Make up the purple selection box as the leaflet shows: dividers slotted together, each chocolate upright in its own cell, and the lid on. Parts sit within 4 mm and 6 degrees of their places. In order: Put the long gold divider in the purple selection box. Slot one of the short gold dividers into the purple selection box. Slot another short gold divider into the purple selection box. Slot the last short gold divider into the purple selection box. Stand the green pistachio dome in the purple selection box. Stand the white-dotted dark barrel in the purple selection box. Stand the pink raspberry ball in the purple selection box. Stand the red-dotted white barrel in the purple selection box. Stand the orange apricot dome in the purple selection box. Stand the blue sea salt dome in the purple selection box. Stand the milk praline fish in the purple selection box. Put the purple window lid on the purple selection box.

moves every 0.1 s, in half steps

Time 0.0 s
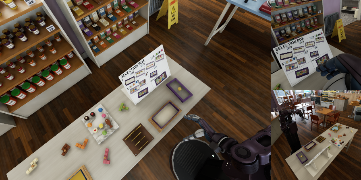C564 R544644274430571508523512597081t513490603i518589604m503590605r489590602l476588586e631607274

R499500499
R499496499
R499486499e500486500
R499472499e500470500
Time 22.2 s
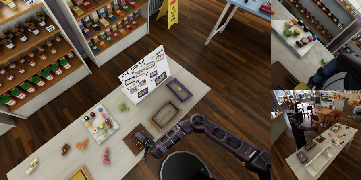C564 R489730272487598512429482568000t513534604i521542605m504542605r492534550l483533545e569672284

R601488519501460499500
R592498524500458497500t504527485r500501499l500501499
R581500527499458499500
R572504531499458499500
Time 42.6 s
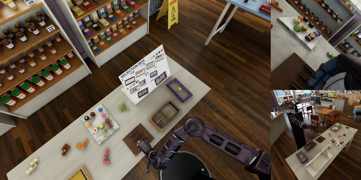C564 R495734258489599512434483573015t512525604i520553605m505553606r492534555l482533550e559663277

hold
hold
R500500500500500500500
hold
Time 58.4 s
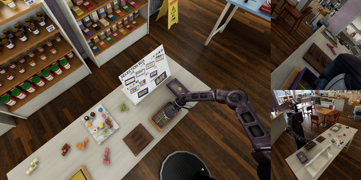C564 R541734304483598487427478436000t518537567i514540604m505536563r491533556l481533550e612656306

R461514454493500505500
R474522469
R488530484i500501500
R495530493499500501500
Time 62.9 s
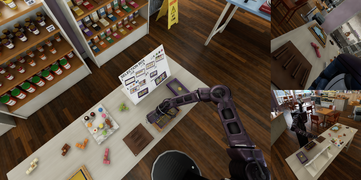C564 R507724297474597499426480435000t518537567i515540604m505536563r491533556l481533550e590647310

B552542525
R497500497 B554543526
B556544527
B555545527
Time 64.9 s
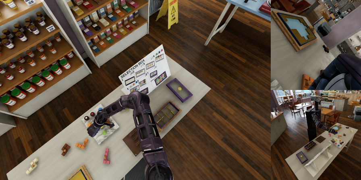C564 R418724278475597494440480423000t518537567i515540604m505536563r491533556l481533550e494647306

E412534
E382545
E365551
E363551
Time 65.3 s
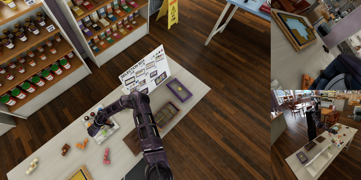C564 R418724278475597494440480423000t518537567i515540604m505536563r491533556l481533550e494647306

E377546
E406535
E444522
hold
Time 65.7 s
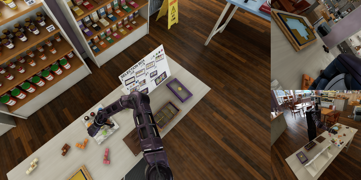C564 R418724278475597494440480423000t518537567i515540604m505536563r491533556l481533550e494647306

hold
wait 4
Ri499501501
Rt500500508i499509503
Rt498491526i498525504
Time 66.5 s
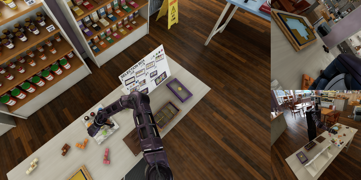C564 R418724278475597494440480423000t518537569i514543605m505536563r491533556l481533550e494647306

Rt496470536i498538501
Rt496455526i500537497l501500500
Rt497466510i500525495
Rt499480499
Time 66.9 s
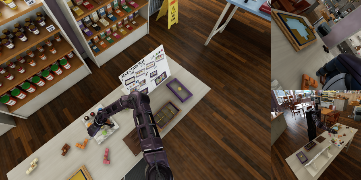C564 R418724278475597494440480423050t513498605i513584605m505536563r491533556l482533550e494647306

Rt500491498
Rt500495499
hold
hold
hold
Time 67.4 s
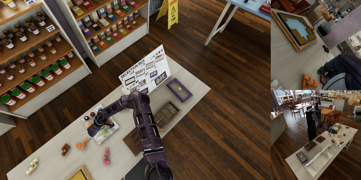C564 R418724278475597494440480423059t513489603i513586605m505536563r491533556l482533550e494647306

R504500498500500506500t500508501i500492500
R506502500501500514500t500512501i500488500
R510504503500500524500t500515501i500489500
R512506505502500530500t500512500i500490500
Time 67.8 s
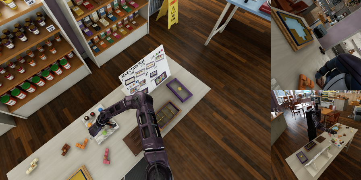C564 R419725278465594494442474423039t513503605i513574605m505536563r491533556l482533550e498651307

R516510505503502536500t500506500i500494500
R516512507505506538500t500505500i500495500
R519516507511512537500t500504500
R521520508518518531500
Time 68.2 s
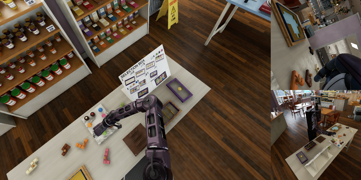C564 R421727280444583502446465424029t513510605i513568605m505536563r491533556l482533550e511662306

R522522504527522520500t500501500i500497500
R520522501529524508500t500506499i501491499m500500498r500501498l500500499
R516520499532526496500t500501500i500501500m500500499r500501500l500500501
R512520497529524488500i500503500l500500501
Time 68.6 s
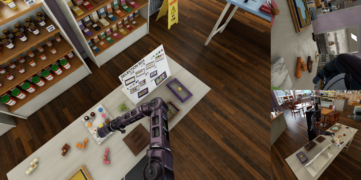C564 R425731282443578527435477428025t513513604i513564605m505536561r491534555l482533550e519668304

R508516497527522484500m500500501
R506514496521518482500
R506510496517514483500
R504506496511510487500
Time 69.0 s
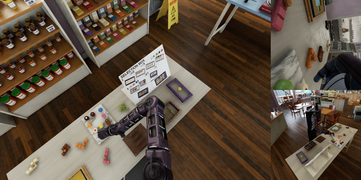C564 R427734282456579543425494434027t513512605i513567605m505536562r491534556l482533550e514665305

R502504496507506492500
hold
hold
hold
R500514498
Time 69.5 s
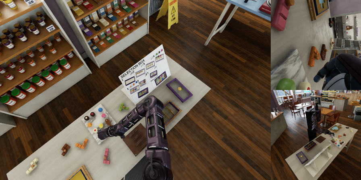C564 R427734282458579545424497435027t513512605i513567605m505536562r491534556l482533550e512664305

R498530498
R498540498
R498538498
R500534498
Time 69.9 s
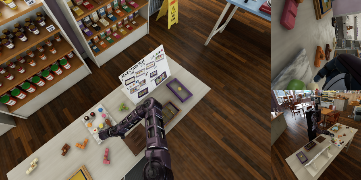C564 R427741282458579545424497435027t513512605i513567605m505536562r491534556l482533550e511669304

R500530498
R500518496
hold
R500500498
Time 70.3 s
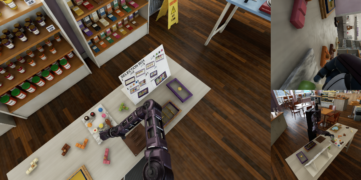C564 R427745282458579545424497435027t513512605i513567605m505536562r491534556l482533550e511672303

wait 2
Rt500506500i500495500
hold
Ri500495500
Rt500505500i500495500
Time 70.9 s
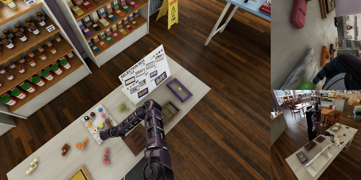C564 R427745282458579545424497435019t513517605i513562605m505536562r491534556l482533550e511672303

Rt500504500
Rt500504500i500496500
Rt500505500i500495500
Rt500503499i500498499
Rt501507498i501493498m500500499r500500498l501500498
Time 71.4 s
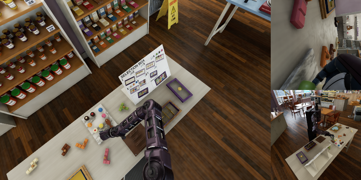C564 R427745282458579545424497435015t513520605i513559606m505536562r491534556l482533550e511672303

Rt501511497i501489497m500500497
R500490498t501511497i501489497r500500497l501500498
R500474498t500511497i501489497m500500497l501500498
R502452500500502500500m500500497r500500498
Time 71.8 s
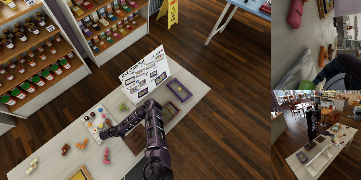C564 R427742282458579545424497435013t513522604i513558605m505537559r491534553l483533548e511670304

R504432502500504500500r500500498l500500498
R519428517500514500500m500500497r500500498l500500498
R541440535500526500500
R564460551500538500500m500500498r500500498l500500498
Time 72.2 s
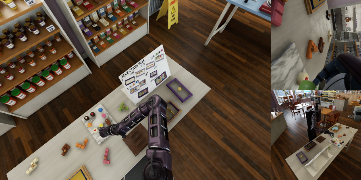C564 R432730287464579550417497444013t513522604i512558605m505537555r492534551l482533546e517663306

R574478556500542500500m500500498r500500498
R580488556500544500500
R586494555500544500500m500501498r500501498l500501499
R594494553502542500500
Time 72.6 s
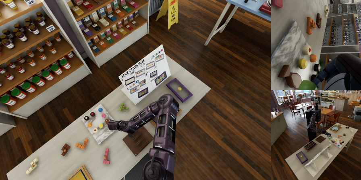C564 R449728298479579558405496470013t513522604i512558605m505537553r492534548l482534544e531658304

R603496550502542500500
R609498544500540500500
R614502537500536500500
R616506531500532498500
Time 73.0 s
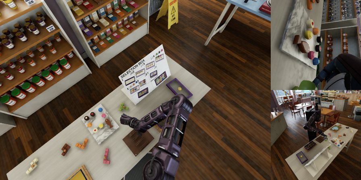C564 R471727307494579561400496495013t513522604i512558605m505538553r492535548l482534544e544651300

R619508521500528498500
R619510515500524500500e556458470
R622512507502520500500
R620514501502518500500
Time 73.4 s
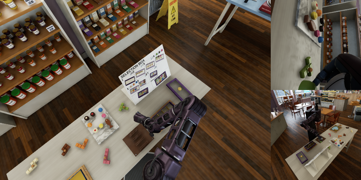C564 R494729310503579562401496511013t513522604i512558605m505538553r492535548l482534544e554643295

R621516495500514498500
R615516491500510498500
R607516486500506498500
R587514486
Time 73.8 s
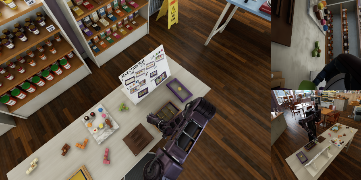C564 R516732308507579561401496517013t513522604i512558605m505538553r492535548l482534544e560637290

R565512487
R541508491
Re494500506
hold
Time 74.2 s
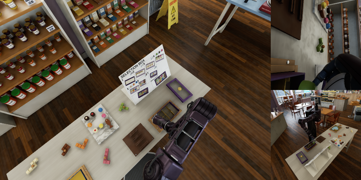C564 R524734306508579561401497517013t513522604i512558605m505538553r492535548l482534544e560635289

hold
R498500500500502500500
hold
hold
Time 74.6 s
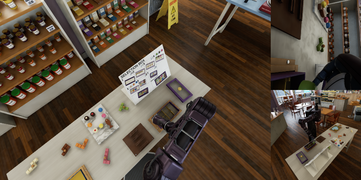C564 R524734306508579561402496518013t513522604i512558605m505538553r492535548l482534544e560635290

hold
hold
R494500500
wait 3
R496510498
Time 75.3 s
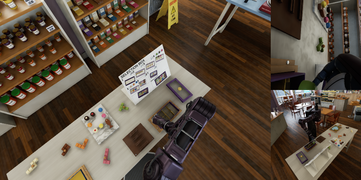C564 R524734306508579561402497518013t513522604i512558605m505538553r492535548l482534544e560636290

R496522498
R496526498
R498524500e477526518
R498522500
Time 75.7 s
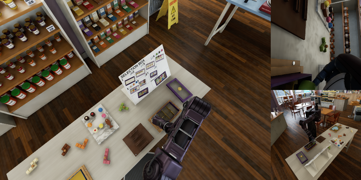C564 R523738306508579561402496518013t513522604i512558605m505538553r492535548l482534544e557640293

R498520498
R496512498
hold
hold
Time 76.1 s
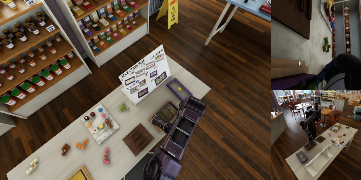C564 R523741306508579561402496518013t513522604i512558605m505538553r492535548l482534544e554643295

hold
Rt500506499i501494499
Rt500499500i500499500
Rt500498500i500502500
Rt500498500i500502500
hold
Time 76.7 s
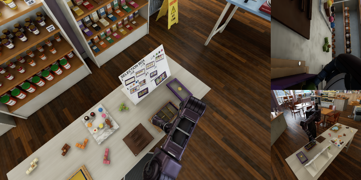C564 R523741306508579561402496518017t512519604i512559605m505538553r492535548l482534544e554643295

hold
R498490500i500501500
R498474500
R490452501500498500500t500499500m500500501r500500501l500500501
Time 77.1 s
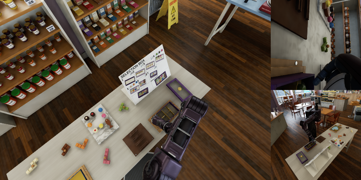C564 R523738306508579561402497518018t512519604i512560605m505538553r492535548l482534544e555641294

R478434504500494500500i500501500m500499505r500499503l500500502
R449434510500488500500t500499500m500498506l500499503
R416452520500480500500t500499500m500499506r500499505l501498503
R390472524500476500500m500500505r500500504l501498503
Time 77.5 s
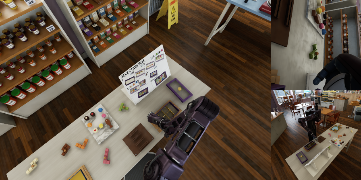C564 R512727309503579562400497509018t512518604i512561605m505536559r492533553l482532547e560631289

R380484527500474500500m500500502
R376488523500476500500m500500502l500500501
R376492521500478500500m500501501r500500501l500501501
R375494515500480502500r500500501
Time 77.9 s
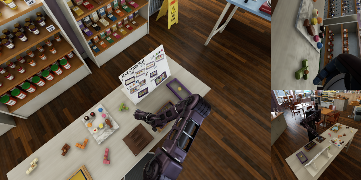C564 R489726314494579561400497493019t512518604i512561605m505536562r492534555l482532549e555636293

R377496513500484502500
R375496509500486502500m500500501l500500501
R375498507500488500500
R373500505500490500500
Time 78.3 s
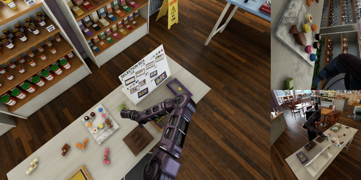C564 R468725316488579560401497485019t512518604i512561605m505536562r492534555l482532550e546647299

R376502501502492500500
R376504499502494500500
R376506495
R376510493
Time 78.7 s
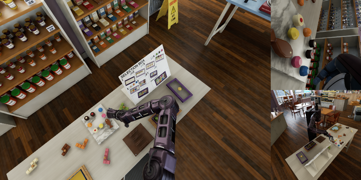C564 R441727316486579560402497481019t512518604i512561605m505536562r492534555l482532550e531661303

R376510489
R377512487500502500500
R377514485500504500500
R377516483500508500500e383540481
